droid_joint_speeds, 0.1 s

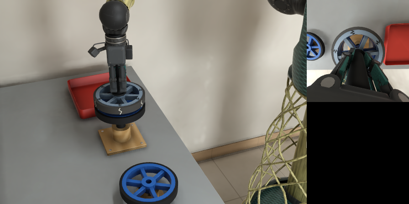R joints 145 66 21 114 -78 -67 75, 620 -476 231, 1 1 -100, -67 -74 -1, 28. Torso joints 685. Camera 1294 385 868, -58 -60 -55, -72 70 0

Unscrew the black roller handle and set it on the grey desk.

[-0.10, 0.09, 0.15, 0.02, -0.13, -0.06, -1.92, 0.84, 0.008]
